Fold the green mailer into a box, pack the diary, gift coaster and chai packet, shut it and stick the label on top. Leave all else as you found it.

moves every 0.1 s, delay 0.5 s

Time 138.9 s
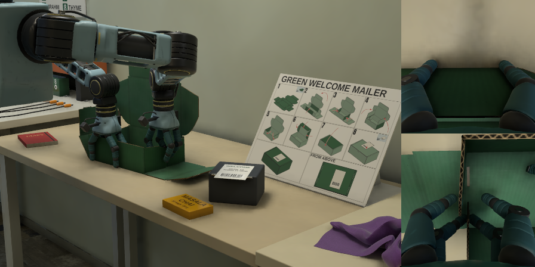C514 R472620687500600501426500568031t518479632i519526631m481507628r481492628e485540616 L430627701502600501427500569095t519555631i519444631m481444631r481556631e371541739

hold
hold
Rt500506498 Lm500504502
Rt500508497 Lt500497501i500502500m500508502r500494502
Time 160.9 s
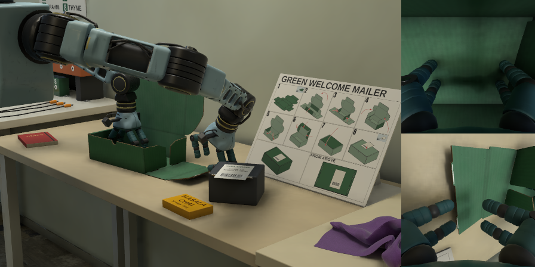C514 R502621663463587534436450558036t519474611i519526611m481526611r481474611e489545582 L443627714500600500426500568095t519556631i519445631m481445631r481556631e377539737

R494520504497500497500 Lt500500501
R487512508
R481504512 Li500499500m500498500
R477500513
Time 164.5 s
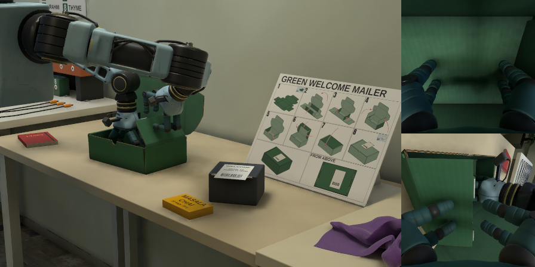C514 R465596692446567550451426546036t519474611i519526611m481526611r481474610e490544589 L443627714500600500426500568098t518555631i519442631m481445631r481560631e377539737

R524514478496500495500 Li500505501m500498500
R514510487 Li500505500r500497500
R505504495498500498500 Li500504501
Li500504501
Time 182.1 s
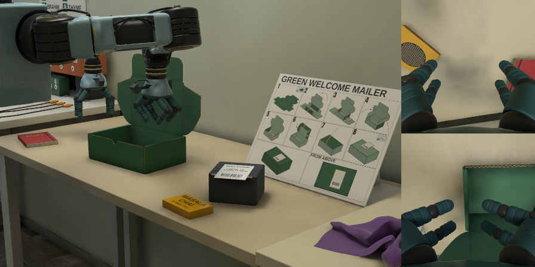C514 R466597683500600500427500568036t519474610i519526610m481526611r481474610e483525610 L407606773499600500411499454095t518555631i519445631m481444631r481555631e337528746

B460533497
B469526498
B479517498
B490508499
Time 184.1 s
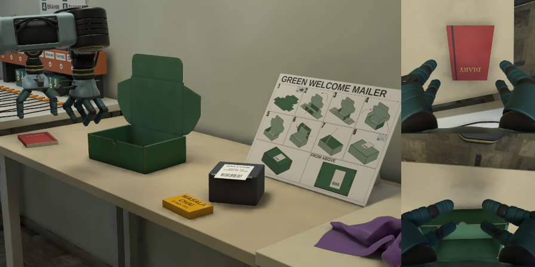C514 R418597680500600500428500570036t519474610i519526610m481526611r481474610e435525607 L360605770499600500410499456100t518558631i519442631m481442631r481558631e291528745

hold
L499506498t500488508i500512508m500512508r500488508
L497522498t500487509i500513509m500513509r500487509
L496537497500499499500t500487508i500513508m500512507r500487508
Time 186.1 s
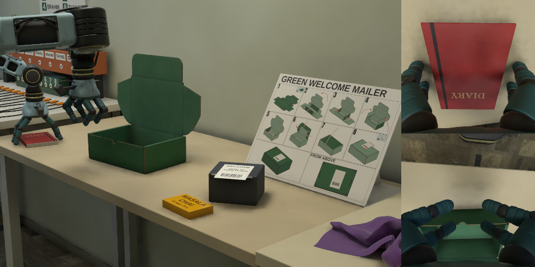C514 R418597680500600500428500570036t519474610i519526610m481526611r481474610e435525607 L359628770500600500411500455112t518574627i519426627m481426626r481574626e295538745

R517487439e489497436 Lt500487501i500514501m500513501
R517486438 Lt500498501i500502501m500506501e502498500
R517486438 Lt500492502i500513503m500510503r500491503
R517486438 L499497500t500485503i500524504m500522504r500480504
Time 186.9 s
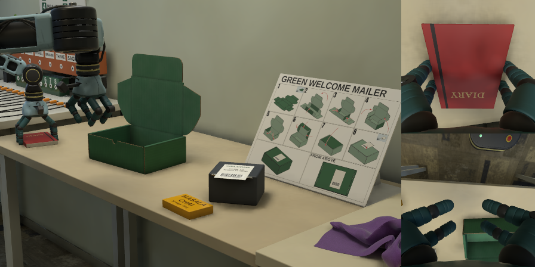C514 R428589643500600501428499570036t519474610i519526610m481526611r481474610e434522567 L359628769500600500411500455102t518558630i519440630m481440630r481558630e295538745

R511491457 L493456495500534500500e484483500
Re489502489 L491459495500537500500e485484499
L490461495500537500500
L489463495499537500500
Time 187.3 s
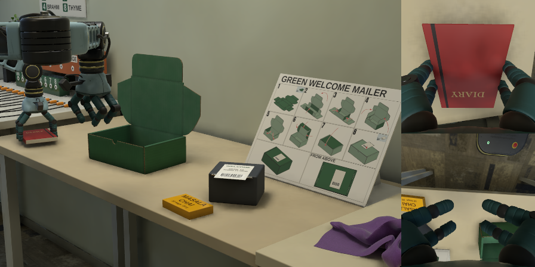C514 R434584622500600501428499570036t519474610i519526610m481526611r481474610e423526546 L359622770500600500410500456100t518557631i519442631m481441631r481558631e293535745

R499499499 L488462493499537501500
L488461492500537501500
L488461492500537501500
L488461493500537500500
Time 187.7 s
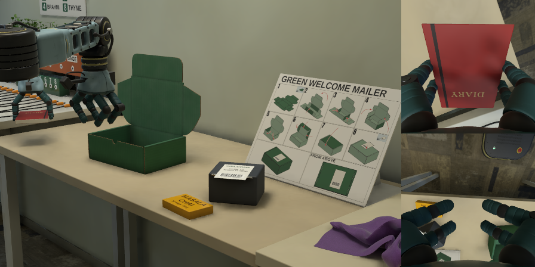C514 R439581606500600501428499570036t519474610i519526610m481526611r481474610e413530534 L356604768501600501400501494099t518557631i519441631m481441631r481557631e285527745

L488462493500537500500
L488462493500537500500
L488462493500537501500e489490496
L488461492499537501500
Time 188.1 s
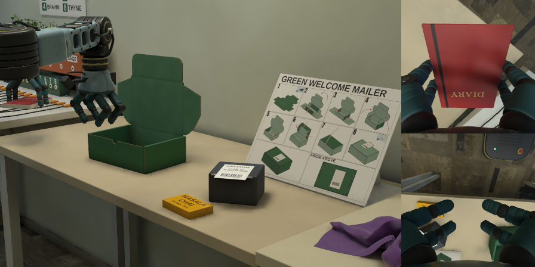C514 R439581606500600500428500570036t519474610i519526610m481526611r481474610e412530534 L353593766500600500405500532099t518557631i519441631m481441631r481557631e280525744

L488461492500537501500
L488462492500537501500
L488462493500537500500
L488462493499537501500
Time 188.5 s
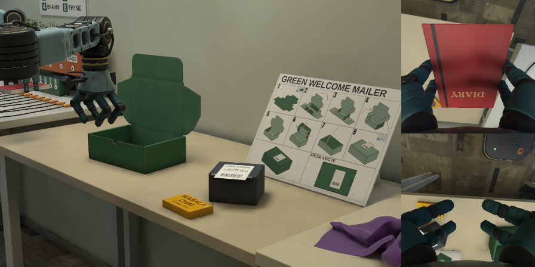C514 R439581606500600500428500570036t519474610i519526610m481526611r481474610e413530534 L349581764501600501428500569099t518557631i519441631m481441631r481557631e275523743

L488461493499538501500
L488461492500538501500
L488461492500537500500
L488464493500535500500
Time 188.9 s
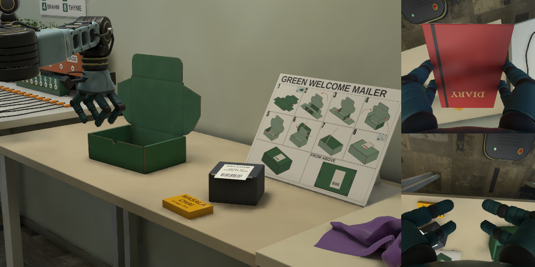C514 R439581606500600500428500570036t519474610i519526610m481526611r481474610e413531534 L345568762501600501464500593099t518557631i519441631m481441631r481557631e271520742

L491474495500525500500e498492498
hold
hold
hold
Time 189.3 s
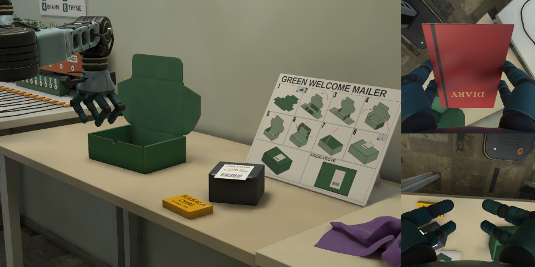C514 R439581606500600500428500570036t519474610i519526610m481526611r481474610e413531534 L341553759500600500513500599099t518557631i519441631m481441631r481557631e269518741

hold
hold
hold
L498499499
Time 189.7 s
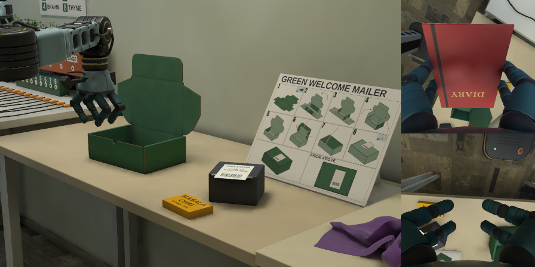C514 R439581606500600500428500570036t519474610i519526610m481526611r481474610e413530534 L339546758501600500539500592099t518557631i519441631m481441631r481557631e268516740

hold
hold
hold
hold
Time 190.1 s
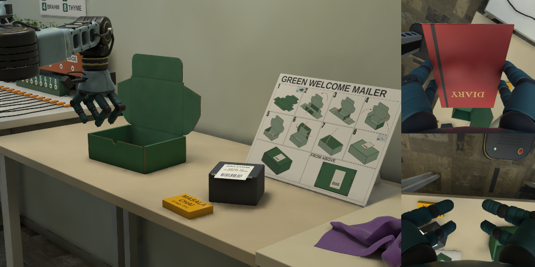C514 R439581606500600500428500570036t519474610i519526610m481526611r481474610e413530534 L339546758500600500539500592099t518557631i519441631m481441631r481557631e268516740

B506501494
B517502484
B530504471
B540505461
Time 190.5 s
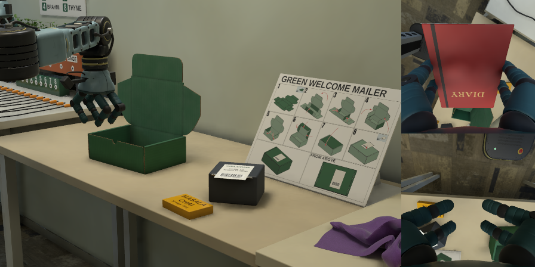C514 R439581606500600500428500570036t519474610i519526610m481526611r481474610e413530534 L338546758500600500539500592099t518557631i519441631m481441631r481557631e268516740

B548506453
B554506448
B557506445
B556505446
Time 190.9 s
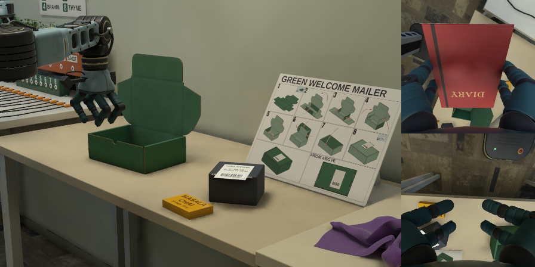C514 R439580605501600501430500571036t519474610i519526610m481526611r481474610e413530535 L342545759501600500541500591099t518557631i519441631m481441631r481557631e273516743

B552505449
B546505455
B537504464
B525503476
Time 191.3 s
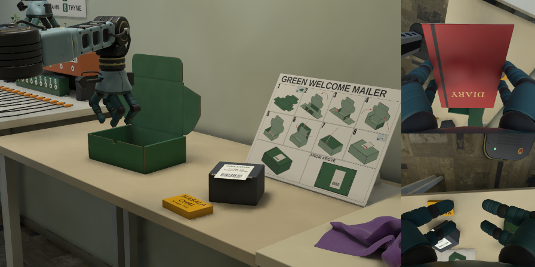C514 R450581605500600500439500579036t519474610i519526610m481526611r481474610e414530537 L373546769500600500552500585099t518557631i519441631m481441631r481557631e301516761

B513502488
hold
hold
hold
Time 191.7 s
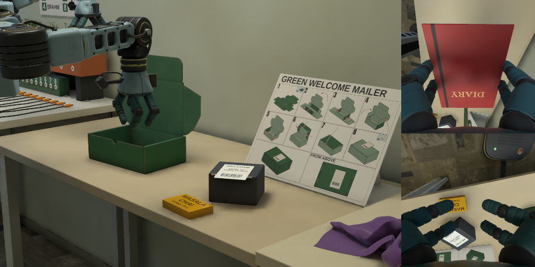C514 R462581601500600500451500587036t519474610i519526610m481526611r481474610e416531539 L410546775500600500564500577099t518557631i519441631m481441631r481557631e337516777

hold
hold
hold
hold
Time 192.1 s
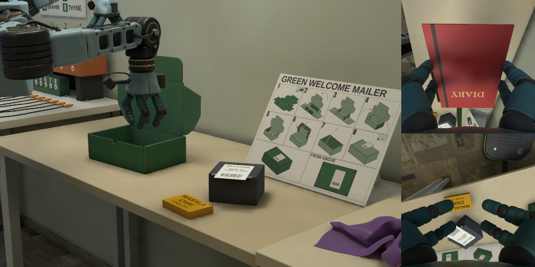C514 R465581599500600500455500590036t519474610i519526610m481526611r481474610e417531539 L421545775500600500568500574099t518557631i519441631m481441631r481557631e349516781

hold
L497508480
L497519461
L496526445
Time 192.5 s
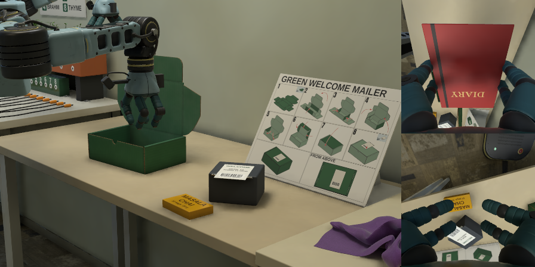C514 R466581599500600500455500590036t519474610i519526610m481526611r481474610e417530540 L421546775500600500567500574099t518557631i519441631m481441631r481557631e349516781

L494528441
L493527440
L493528440i500531502r500474502
L495528441e518496499
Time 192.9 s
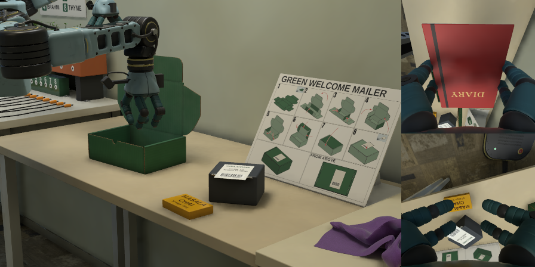C514 R465581599500600500455500590036t519474610i519526610m481526611r481474610e417530540 L421547772500600500567500574099t518557631i519441631m481441631r481557631e349517782

L497529441e525494498
L501531443e533494496
L505533444e542497493
L513536448e549498489
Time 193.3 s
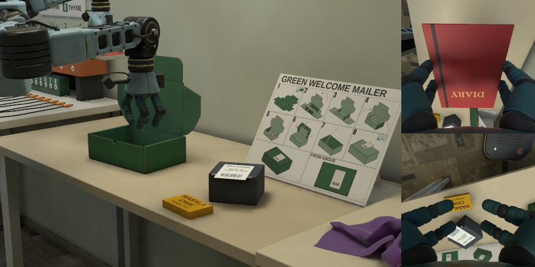C514 R466581599500600500455500590036t519474610i519526610m481526611r481474610e417530540 L420556755500600501567499574099t518557631i519441631m481441631r481557631e350518782

L521537453
L529539459
L535539465
L540540470
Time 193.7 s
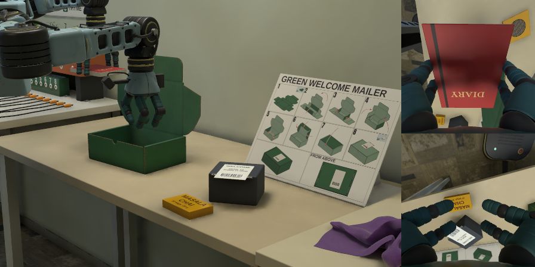C514 R466581599500600500455500590036t519474610i519526610m481526611r481474610e417530540 L419566735500600501567499574099t518557631i519442631m481441631r481557631e358516781

L543539474
L545539476e544516470
L542537478
L530526484
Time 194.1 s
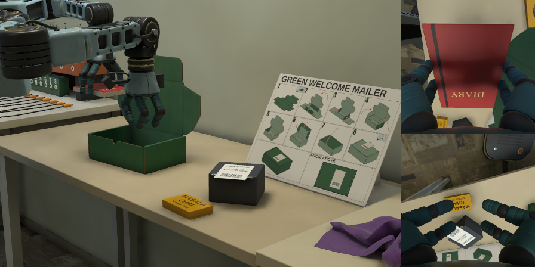C514 R466581599500600500455500589036t519474610i519526610m481526611r481474610e417530540 L427580717499600501567500574099t518557631i519442631m481441631r481557631e381517774

hold
L504503498
hold
hold
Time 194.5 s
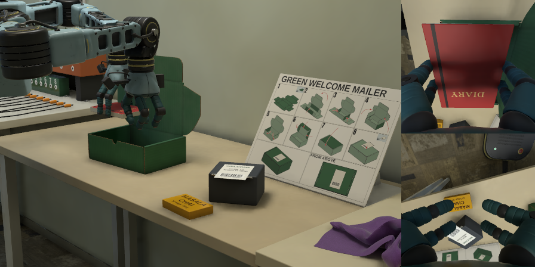C514 R466581599500600500455500589036t519474610i519526610m481526611r481474610e417530540 L442594708499600500567501574099t518557631i519442631m481441631r481557631e396523764

hold
hold
hold
L499499501
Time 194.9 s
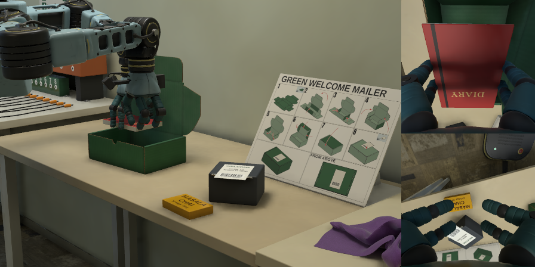C514 R466581599500600500455500589036t519474610i519526610m481526611r481474610e417530539 L448599705499600500567500574099t518557631i519442631m481441631r481557631e399525761

hold
hold
L503514506500501500500
L506528511
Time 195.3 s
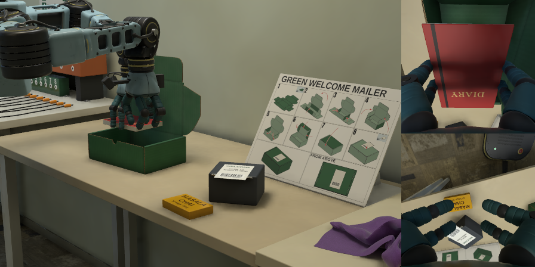C514 R466581599500600500455500590036t519474610i519526610m481526611r481474610e417530539 L448599705500600500567500574099t518557631i519442631m481441631r481557631e399525761

L505541511
L503545507
L499544502e506521492
L498540500e506516492
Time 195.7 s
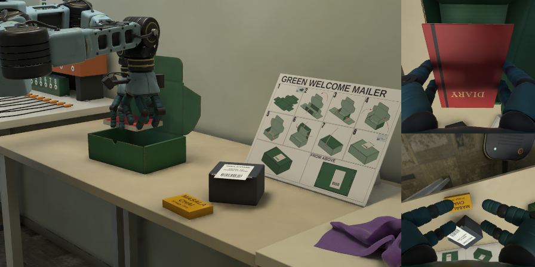C514 R466581599500600500455500589036t519474610i519526610m481526611r481474610e417530539 L448599705500600500567500574099t518557631i519442631m481441631r481557631e399525762

L498531499e505513493
L499524500
L499517500
L499514501
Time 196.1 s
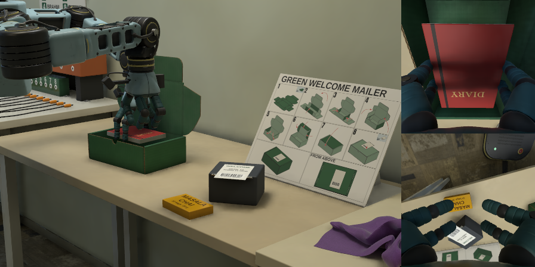C514 R466581599500600500455500590036t519474610i519526610m481526611r481474610e417530539 L450611708500600500568500573099t518557631i519442631m481441631r481557631e400531761

hold
hold
hold
L499501500t500485502i500524503m500521503r500481502
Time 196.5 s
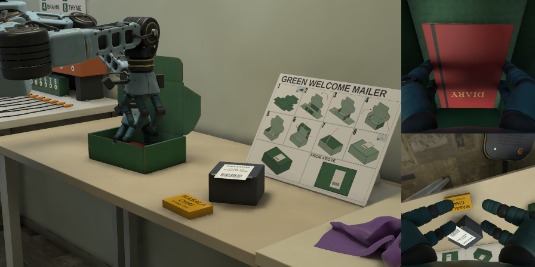C514 R466581599500600500455500589036t519474610i519526610m481526611r481474610e417531539 L450623708500600500568500573099t518557631i519442631m481441631r481557631e402536758

Lt500495501i500508502m500507502r500494501
Lt500501500i500499500m500499500r500501500
Lt500503500i500497500m500497500r500503500
Lt500505500i500495500m500495500r500505500
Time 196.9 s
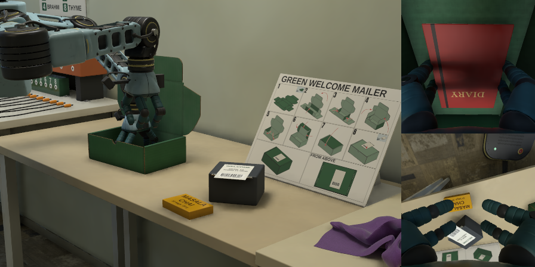C514 R466581599500600500455500589036t519474610i519526610m481526611r481474610e417531540 L450627708500600500568500573099t518557631i519442631m481441631r481557631e402538758

Lt500509499i500492499m500491498r500509499
Lt500509499i500492499m500491498r500510499
Lt500508499i500493499m500491497r500509498
L498500501t500501500m500495498
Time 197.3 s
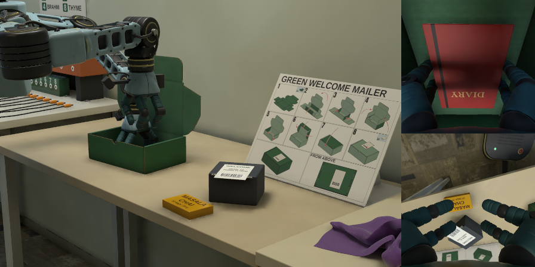C514 R466581599500600500455500590036t519474610i519526610m481526611r481474610e417531540 L450627708500600500568500573102t518558631i519440631m481440631r481559631e402538758

Lt500495502i500506503m500507503r500493503
Lt500488504i500517505m500518506r500483505
Lt500489504i500518505m500518506r500482505
L499497501t500494502i500511503m500510503r500490503
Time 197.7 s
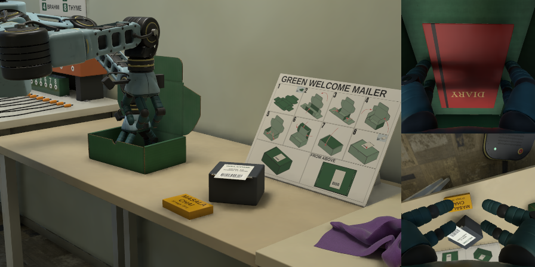C514 R466581599500600500455500590036t519474610i519526610m481526611r481474610e417531540 L450627708500600500568500573112t518567630i519433630m481433630r481567630e402538758

L499479501t500499500i500504501m500504501r500494500
L500457501t500501500i500501500m500501500r500497500
L499438499t500504498i500495498m500495498r500502498
Re500500500 L496431497500499500500t500504499r500502499e494466508
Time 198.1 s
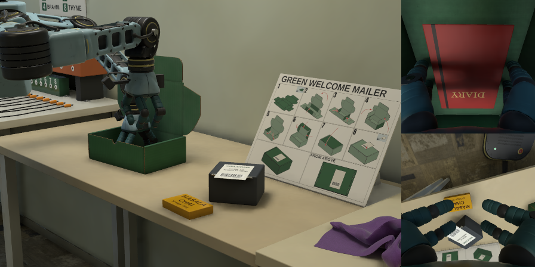C514 R466581599500600500455500589036t519474610i519526610m481526611r481474610e417531540 L450627708500600500568500573112t518566631i519433631m481434631r481566631e402538758

L493431495500495500500t500505498i500493498m500493498r500508498e495465505
L492432493500489501500
L494433495500484501500
L496432497500481501500
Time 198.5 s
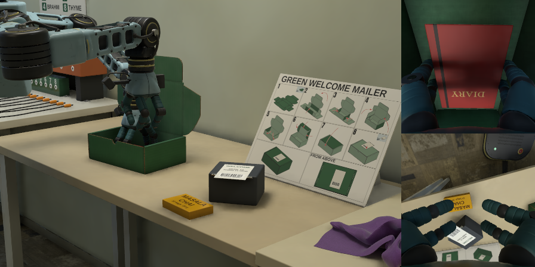C514 R466581599500600500455500590036t519474610i519526610m481526611r481474610e417531540 L450621708500600500568500573105t518561633i519440633m481440633r481560632e401535759

L498431499500481501500
L498431500500480501500e494468497
L498431501500480501500
L498431502500480501500
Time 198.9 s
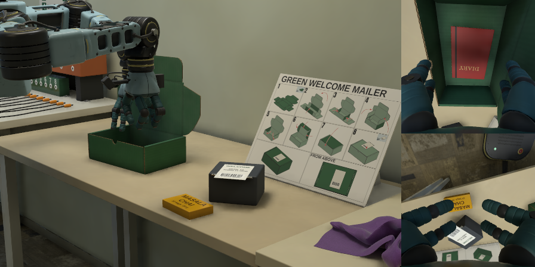C514 R466581599500600500455500590036t519474610i519526610m481526611r481474610e417531540 L449598707501600500564499577112t518567631i519434631m481434631r481565631e399524762

L498432507500480501500
L497435516500480501500
L496443530500480500500e482479505
L494453544500480500500e477484511
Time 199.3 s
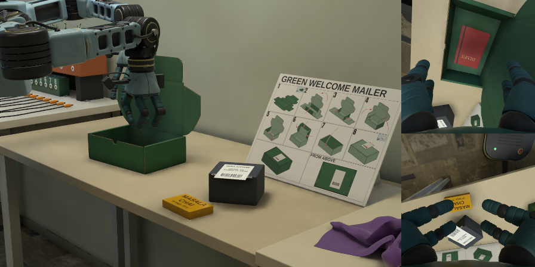C514 R466581599500600500455500589036t519474610i519526610m481526611r481474610e417531540 L448575706501600500546500589112t518567630i519433631m481433631r481567630e396514763

L493467556500479500500e472492517
L492480563500479501500e473501519
L492491567500479501500e472506520
L492497568501480501500e473509519
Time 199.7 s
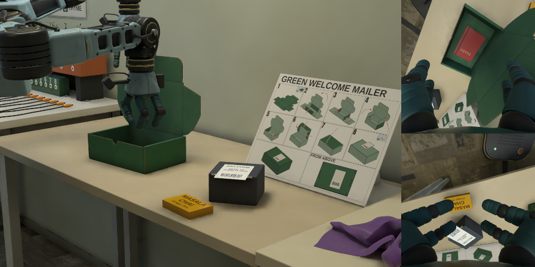C514 R466581599500600500455500590036t519474610i519526610m481526611r481474610e417531540 L448552708500600500523500597112t518567630i519433631m481433631r481567630e393505762

L492499569501480500500e474509517
L492500569501480500500e476508514
L492499569501480500500
L492500569501480500500
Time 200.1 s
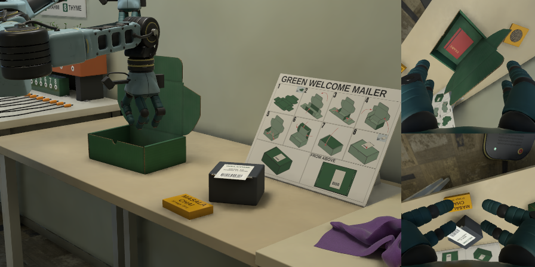C514 R466581599500600500455500589036t519474610i519526610m481526611r481474610e417531540 L446539725500600500499500600112t518567630i519433631m481433631r481567630e384501767

L492503568501480500500
L492510567501479500500
L492522562501479500500
L493534555501479500500e490512507
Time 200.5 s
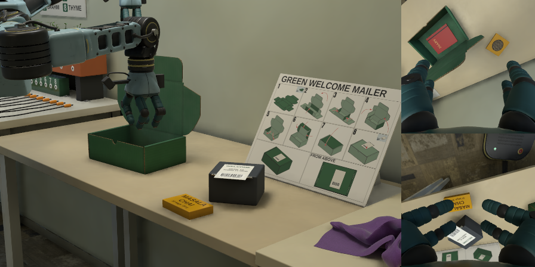C514 R466581599500600500455500589036t519474610i519526610m481526611r481474610e417531539 L444538748500600499476501597112t518567630i519433631m481433631r481567630e375504773

L494547541501480500500
L496557528501480500500
L497564515501480500500
L498567506501480500500
